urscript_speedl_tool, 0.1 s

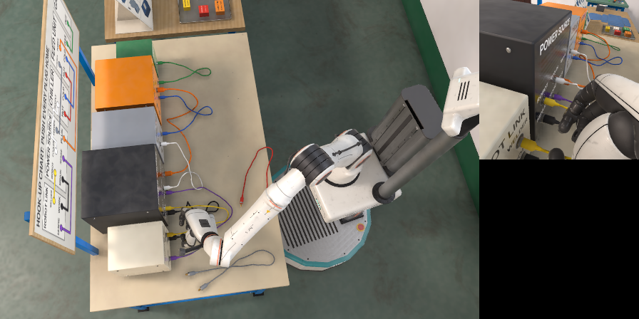R -180 1542 331, -46 88 -5, -13 -1 99, 13, tips 24 43 154, 25 92 157, 9 62 105, -14 57 93, -31 55 84. Base. Camera 1683, 2 93 38, 100 -3 0

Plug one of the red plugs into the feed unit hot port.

speedl(in_tool([-0.032, 0.006, -0.083, 0.00, 0.00, 0.00]), a=5)
rq_move(232)
set_thumb([0.000, 0.000, 0.000])
set_index([0.000, 0.000, 0.000])
set_middle([0.000, 0.000, 0.000])
set_ring([0.000, 0.000, 0.000])
set_little([0.000, 0.000, 0.000])
set_base([0.000, 0.000, 0.00])
